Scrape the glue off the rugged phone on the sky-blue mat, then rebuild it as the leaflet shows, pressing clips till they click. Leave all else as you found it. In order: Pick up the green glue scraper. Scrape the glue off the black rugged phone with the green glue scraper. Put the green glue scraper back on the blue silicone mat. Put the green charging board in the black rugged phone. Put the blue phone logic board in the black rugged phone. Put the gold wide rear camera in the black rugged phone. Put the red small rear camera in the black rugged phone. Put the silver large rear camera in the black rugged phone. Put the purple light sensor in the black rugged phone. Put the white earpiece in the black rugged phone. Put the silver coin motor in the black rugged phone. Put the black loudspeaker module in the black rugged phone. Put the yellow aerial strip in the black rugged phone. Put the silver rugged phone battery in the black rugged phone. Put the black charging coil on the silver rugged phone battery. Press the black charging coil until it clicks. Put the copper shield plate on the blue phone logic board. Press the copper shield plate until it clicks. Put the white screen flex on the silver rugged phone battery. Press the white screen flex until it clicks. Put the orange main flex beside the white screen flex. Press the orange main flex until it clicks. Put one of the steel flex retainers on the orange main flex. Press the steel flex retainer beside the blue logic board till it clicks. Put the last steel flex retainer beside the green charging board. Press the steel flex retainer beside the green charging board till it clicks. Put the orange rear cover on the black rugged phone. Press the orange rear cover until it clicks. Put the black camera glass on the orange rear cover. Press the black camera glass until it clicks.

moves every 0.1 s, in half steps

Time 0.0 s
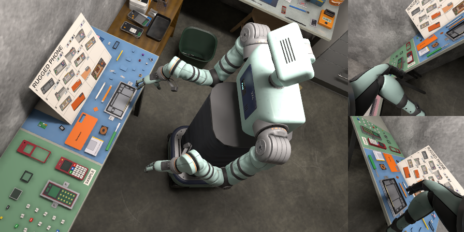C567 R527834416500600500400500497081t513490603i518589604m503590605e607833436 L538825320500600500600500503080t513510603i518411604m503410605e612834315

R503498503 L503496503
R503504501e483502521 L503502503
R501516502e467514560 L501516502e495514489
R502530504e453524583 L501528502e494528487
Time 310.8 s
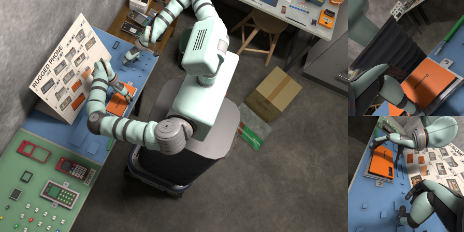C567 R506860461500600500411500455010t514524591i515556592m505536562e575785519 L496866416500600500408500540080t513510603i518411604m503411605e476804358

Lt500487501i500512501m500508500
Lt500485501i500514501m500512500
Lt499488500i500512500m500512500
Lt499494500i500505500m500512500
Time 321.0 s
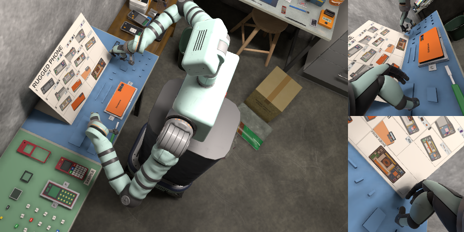C567 R490866471500600500408500539013t514522590i514557591m505536562e566803510 L470860378500600500529500404045t512489604i518432606m504431606e511827293

R498496512
R497496529
R495498554
R494500577
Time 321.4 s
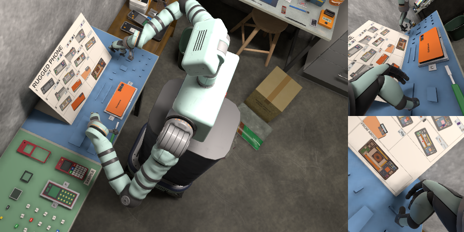C567 R489866478500600500408500539013t514522590i514557591m505536562e568800512 L470860378500600500529500404045t512489604i518432606m504431606e511827293

R492508586
R491516585
R495516563
R499512538
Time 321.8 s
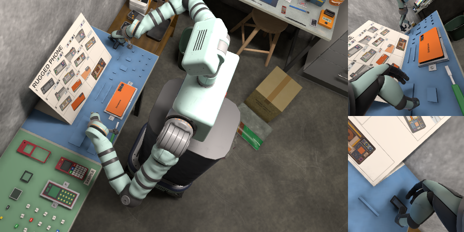C567 R487869496500600500408500539013t514522590i514557591m505536562e572797515 L470860378500600500529500404045t512489604i518432606m504431606e511827293

R501506517
hold
hold
hold
R500500496
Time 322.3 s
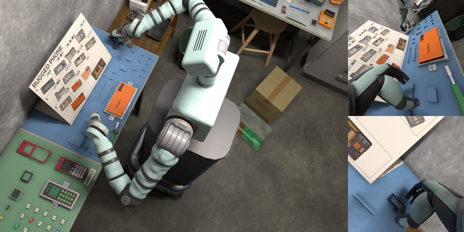C567 R487870497500600500408500539013t514522590i514557591m505536562e572797515 L470860378500600500529500404045t512489604i518432606m504431606e511827293

R499502494
R499506492
R499510492
R499512494e491506495
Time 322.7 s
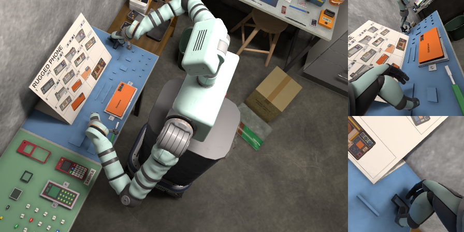C567 R486872496500600500408500539013t514522590i514557591m505536562e571799514 L470860378500600500529500404045t512489604i518432606m504431606e511827293

R501510497
R500506500
R502504499
hold
